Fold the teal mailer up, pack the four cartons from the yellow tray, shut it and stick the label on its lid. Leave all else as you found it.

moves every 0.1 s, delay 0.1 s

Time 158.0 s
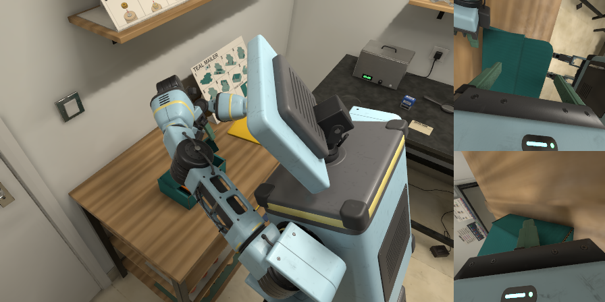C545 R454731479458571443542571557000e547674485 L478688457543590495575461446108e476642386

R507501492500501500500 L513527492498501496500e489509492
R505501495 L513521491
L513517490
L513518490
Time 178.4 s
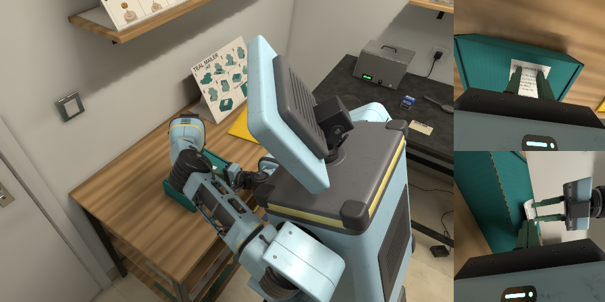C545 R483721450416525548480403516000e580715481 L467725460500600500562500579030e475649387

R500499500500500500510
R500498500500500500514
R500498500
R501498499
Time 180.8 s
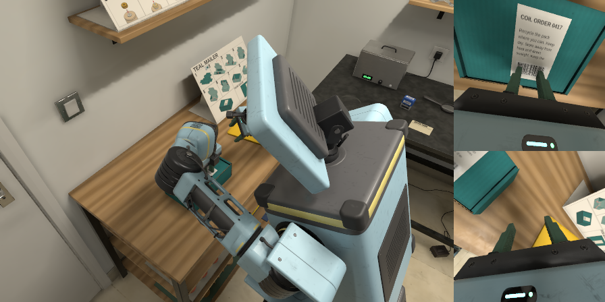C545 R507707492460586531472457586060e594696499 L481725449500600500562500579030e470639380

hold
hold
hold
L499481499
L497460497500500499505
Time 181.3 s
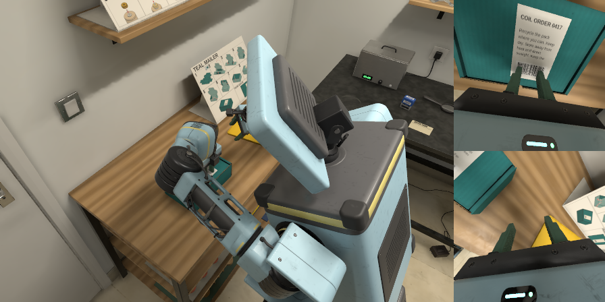C545 R508707492460586531472457586060e594696499 L481725449500600500562500579030e470639380

L488455487e493472480
L479466474500500500511e487475471
L471477465e482481463
L467484461499500500513e481487460
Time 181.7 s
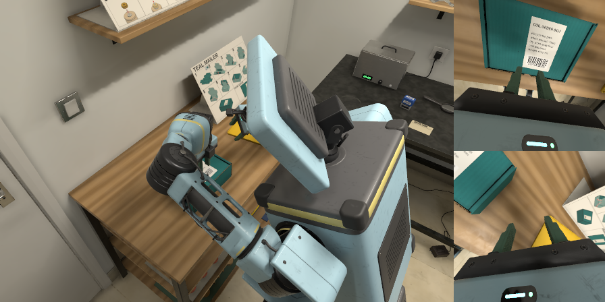C545 R508707492460586531472456586060e594696499 L475708441500600501562499579041e464627366

L466489459e482492460
L466488460500500500506e484492457
L467488460e487493458
L467488460499500500506e489496458
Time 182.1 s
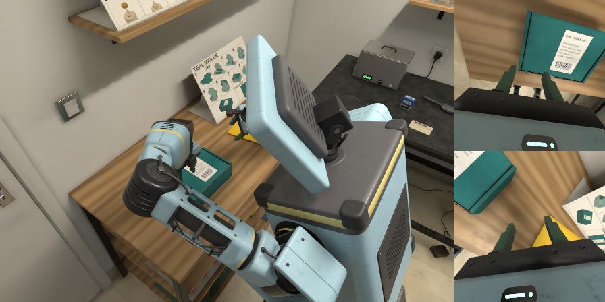C545 R507707492460586531472456586060e594696499 L460702423500600501562499579053e457624348

L466488460e491498459
L468490463e494498462
L480494477
L494499492
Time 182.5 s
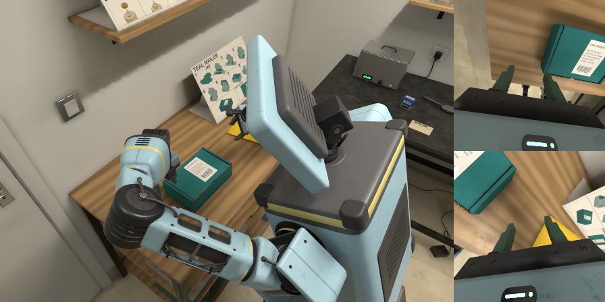C545 R507707492460586531472456586060e594696499 L447698407500600500562499579059e454623333

hold
hold
hold
hold
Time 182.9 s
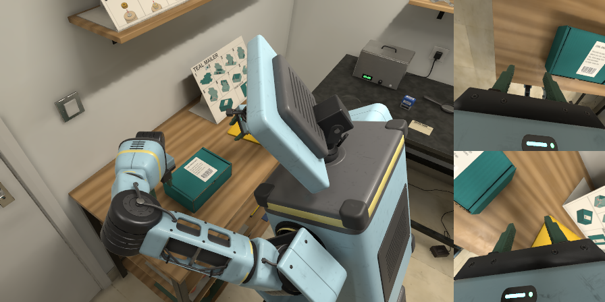C545 R508707492460586531472456586060e594696499 L446698407500600500562500579059e454623333

hold
hold
hold
hold
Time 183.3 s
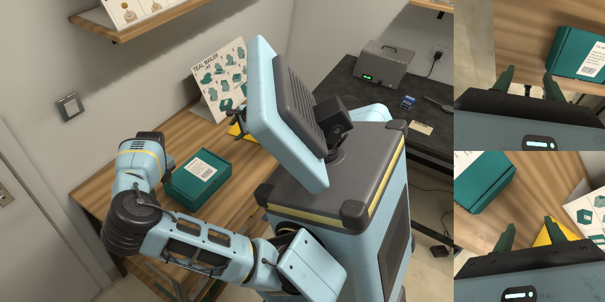C545 R507707492460586531472456586060e594696499 L446698407500600500562500579059e454623333

hold
hold
hold
hold
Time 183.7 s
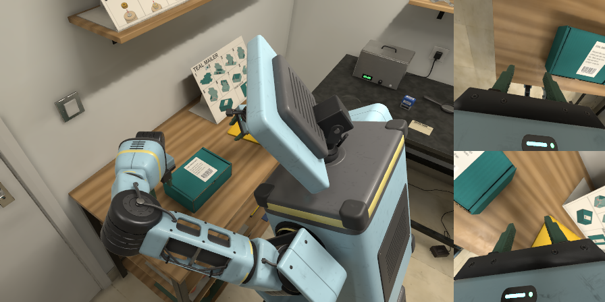C545 R507707492460586531472456586060e594696499 L446698407500600500562500579059e454623333

done
